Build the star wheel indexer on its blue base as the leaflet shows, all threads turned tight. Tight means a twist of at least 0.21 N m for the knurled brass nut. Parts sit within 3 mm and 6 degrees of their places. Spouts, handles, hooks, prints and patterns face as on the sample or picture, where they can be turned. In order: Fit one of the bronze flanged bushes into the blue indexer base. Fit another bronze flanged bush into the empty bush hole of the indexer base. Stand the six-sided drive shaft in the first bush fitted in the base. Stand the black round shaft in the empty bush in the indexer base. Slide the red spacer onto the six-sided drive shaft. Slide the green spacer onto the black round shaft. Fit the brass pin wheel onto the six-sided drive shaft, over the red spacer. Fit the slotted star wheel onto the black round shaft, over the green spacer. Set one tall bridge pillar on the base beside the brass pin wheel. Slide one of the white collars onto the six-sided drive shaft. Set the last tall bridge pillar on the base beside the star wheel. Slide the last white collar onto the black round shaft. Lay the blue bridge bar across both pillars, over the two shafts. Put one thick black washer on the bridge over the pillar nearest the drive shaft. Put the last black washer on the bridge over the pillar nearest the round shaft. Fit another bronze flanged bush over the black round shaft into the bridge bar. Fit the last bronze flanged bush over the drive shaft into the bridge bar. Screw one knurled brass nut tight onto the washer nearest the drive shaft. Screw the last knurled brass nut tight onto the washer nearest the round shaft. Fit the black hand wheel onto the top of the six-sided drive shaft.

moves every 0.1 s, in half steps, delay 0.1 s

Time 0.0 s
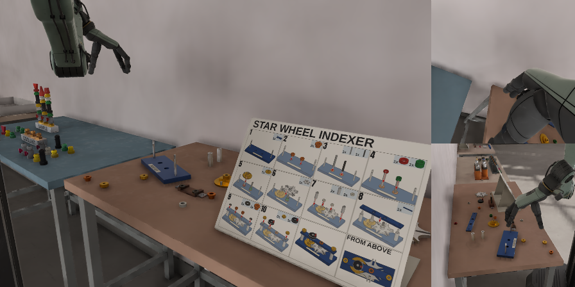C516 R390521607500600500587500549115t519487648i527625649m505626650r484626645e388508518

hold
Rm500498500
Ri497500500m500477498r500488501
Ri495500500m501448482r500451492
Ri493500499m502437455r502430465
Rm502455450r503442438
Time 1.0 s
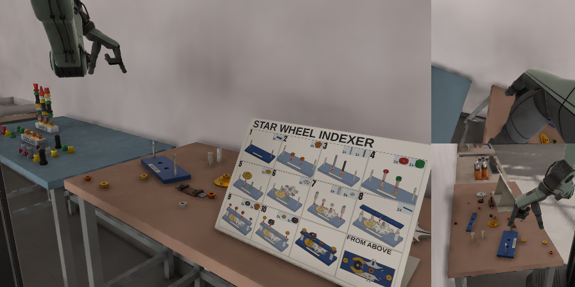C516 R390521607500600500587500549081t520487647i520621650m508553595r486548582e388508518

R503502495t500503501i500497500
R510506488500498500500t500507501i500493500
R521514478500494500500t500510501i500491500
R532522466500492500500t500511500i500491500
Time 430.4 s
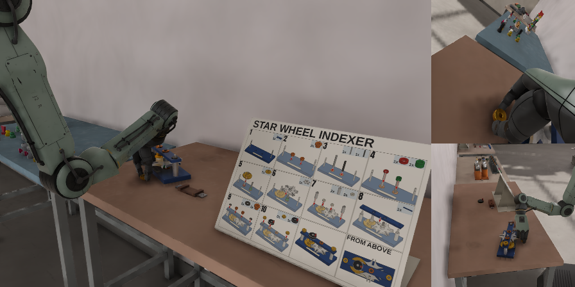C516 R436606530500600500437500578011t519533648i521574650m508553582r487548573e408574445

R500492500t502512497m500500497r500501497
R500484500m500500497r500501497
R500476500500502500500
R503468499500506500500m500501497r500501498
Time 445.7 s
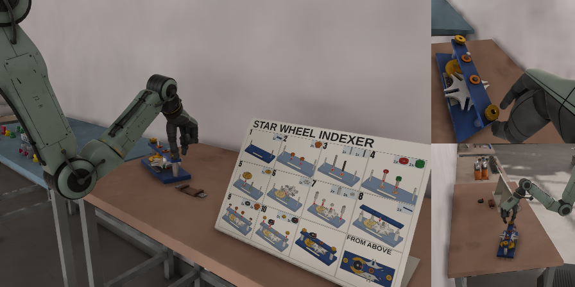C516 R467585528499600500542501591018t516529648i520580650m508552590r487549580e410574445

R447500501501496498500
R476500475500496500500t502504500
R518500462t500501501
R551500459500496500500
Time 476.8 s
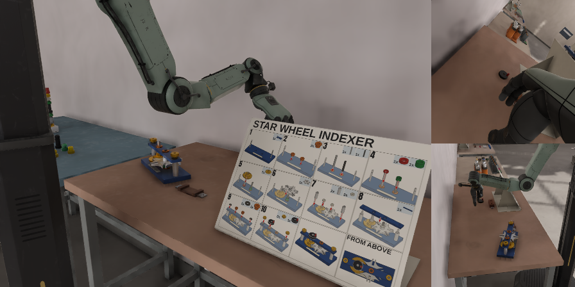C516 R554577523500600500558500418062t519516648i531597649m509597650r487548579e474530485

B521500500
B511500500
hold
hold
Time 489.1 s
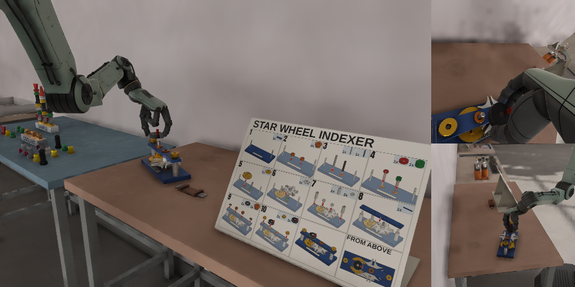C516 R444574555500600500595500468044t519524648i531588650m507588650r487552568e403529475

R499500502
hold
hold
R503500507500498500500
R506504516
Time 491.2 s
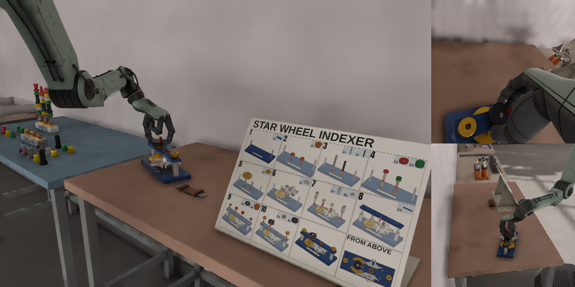C516 R445583561501600501596500472043t519525648i531587650m508587650r487552568e404526480

hold
hold
hold
R501516498
R499520497
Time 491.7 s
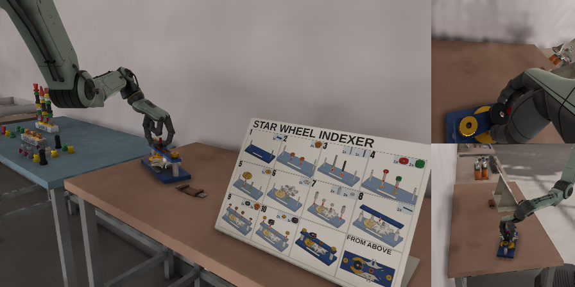C516 R445584561501600501596500472043t519525648i531587650m508587650r487552568e404526480

R499520497
hold
R499518497
hold
Rt503532491i498485497m499483495
hold
R499520497
R499522497
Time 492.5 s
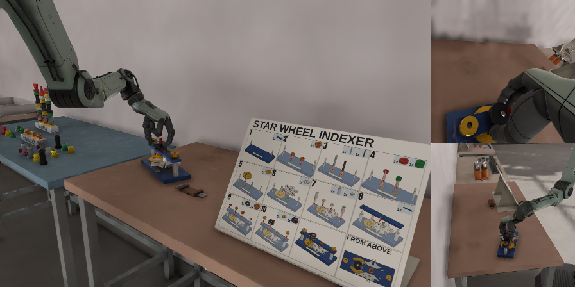C516 R445585561501600501596500472043t519525648i531587650m507587650r487552568e404526480

R499524497
hold
R499524497
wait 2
R499518497
R499510497
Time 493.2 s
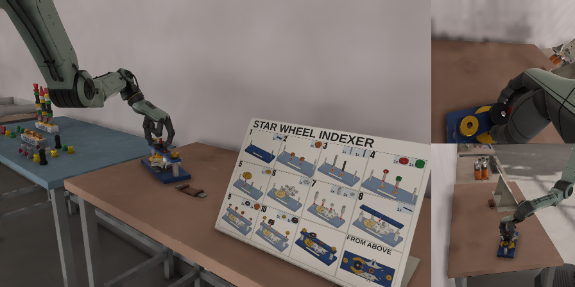C516 R445585561501600501596499472043t519525648i531587650m507587650r487552568e404526480

R499504497499502502500
R499498497499506502500
R499496497499514502500
R499498497500524500500
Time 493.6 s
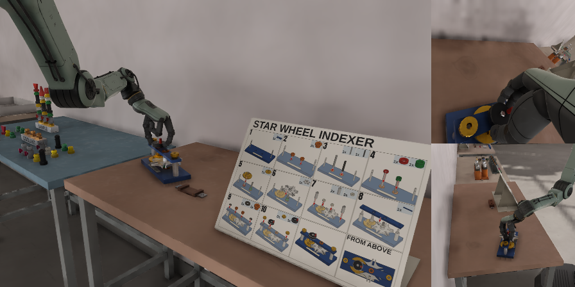C516 R445585561500600500595500468043t519525648i531587650m507587650r487552568e404526480

R500498500500526500500
R500498500500522500500
R498498499500512500500
R499498497500504500500
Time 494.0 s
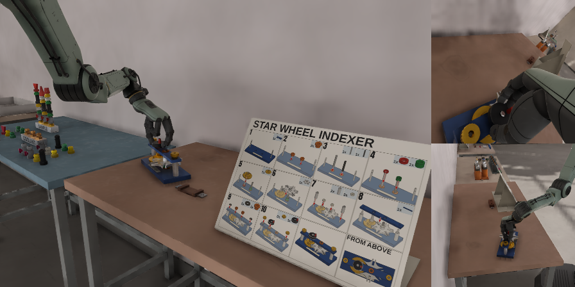C516 R445584561500600500588500453043t519525648i531587650m507587650r487552568e405522486

hold
hold
R500498500500498500500
R500498500500494500500
R498498499500488500500
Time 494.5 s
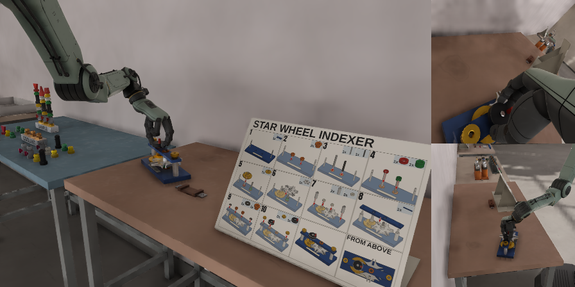C516 R445584561500600500588500453043t520525648i531587650m507587650r487552568e405522486

R498500499500486500500
R501500498500486500500
R501500498500488500500
R500500500500492500500
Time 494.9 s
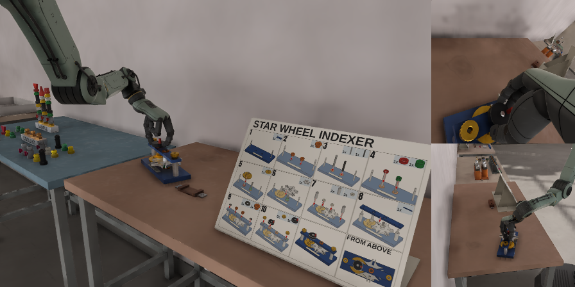C516 R445584561500600500593500462043t520525648i531587650m507587650r487552568e404524483

R498500499500496500500
R501500498500498500500
hold
hold
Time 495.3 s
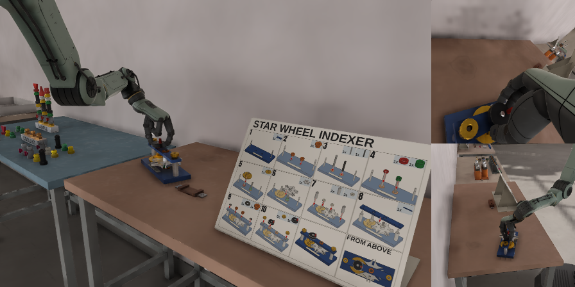C516 R445585561500600500594500465043t520525648i531587650m507587650r487552568e404525482

R498500499t500525494i499489498m500488496
Rt500508499i500496500m500496499
Rt500499500i500501500m500500501
Rm500501500
hold
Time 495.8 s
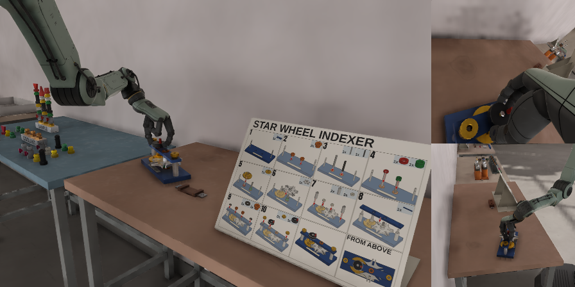C516 R445584561500600500594500465047t520523649i531589650m507588651r487552568e404525482

Rt500499500i500501500m500501499
Rt500497500i500503500m500502500
Rt500494500i499507500m500506500r500498503
Rt500493500i500508500m500508500r500497507
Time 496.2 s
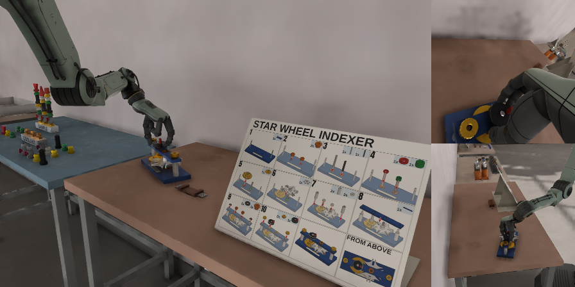C516 R445585561500600500594500465051t520521649i531591650m507590650r487552568e404525482

Rt500495500i500504500m501505500r500497508
Rt500498500r500499507
Rr500499505
hold
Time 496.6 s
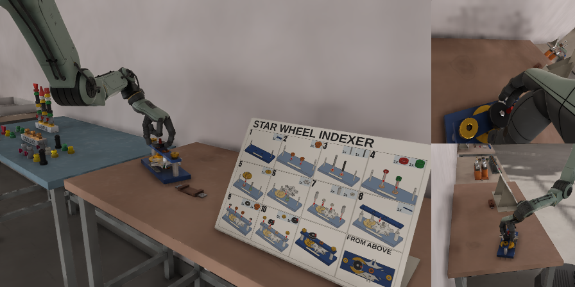C516 R445585561500600500594500465063t520515649i531597650m508597650r487549578e404525482

Rr500500502
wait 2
R500488500t500497500i500503500m500504500
R501476498t500494500i500507500m500507500
R501458498500498500500t500492500i500508500m500508500
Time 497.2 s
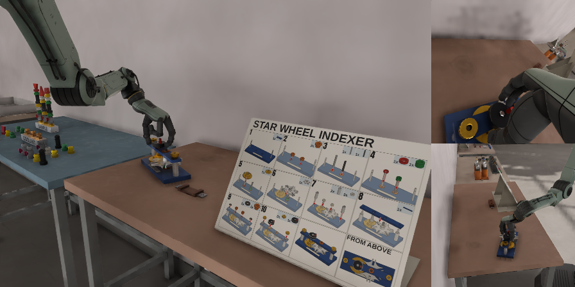C516 R445584561500600500594500465064t520514649i531597650m508598650r487549580e404525482

R503444495500496500500
R507432483500490500500
R511430469500480500500
R516442458500472500500
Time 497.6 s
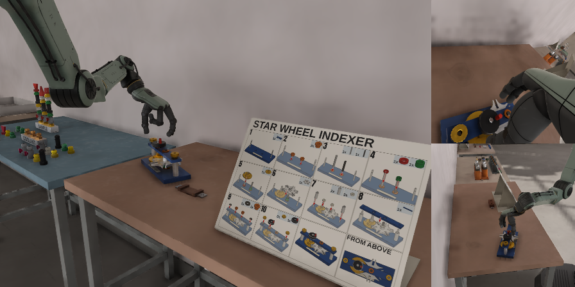C516 R446572559500600500595500469079t519507649i531605650m508605650r487549580e404526480

R519460453500468500500
R518474455498468499500
R516482458498472499500
R512490467500478500500
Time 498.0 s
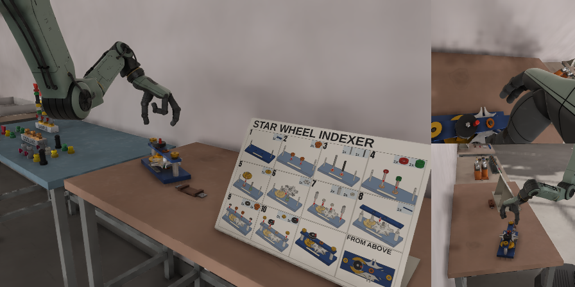C516 R450562549500600501600500491079t519507649i531605650m508605650r487549580e404532467

R509496475500482500500
R507496483500488500500
R505498489498492499500
R503500495
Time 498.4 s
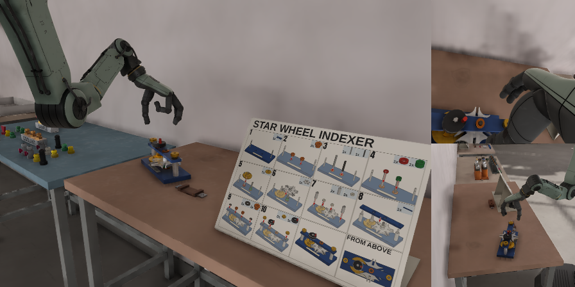C516 R452560544500600501600500506079t519507649i531605650m508605650r487549580e404535459

R501500498500500500500
hold
hold
hold
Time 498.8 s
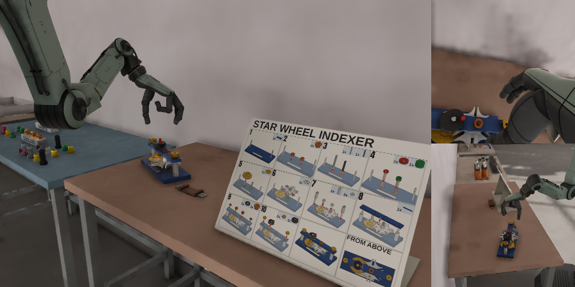C516 R452560543500600500600500507079t519507649i531605650m508605650r487549580e404535459

hold
hold
hold
hold
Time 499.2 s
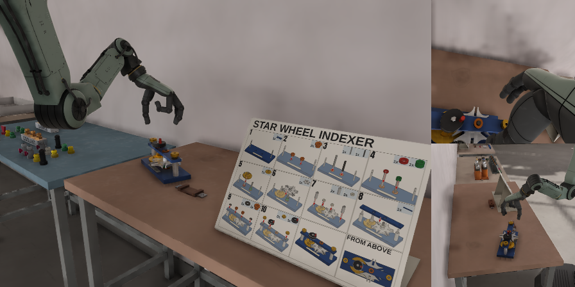C516 R452560543500600500600500507079t519507649i531605650m508605650r487549580e404535459

hold
hold
hold
hold
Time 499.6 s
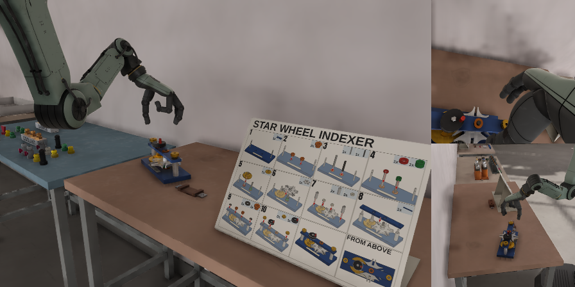C516 R452560543500600500600500507079t519507649i531605650m508605650r487549580e404535459

done
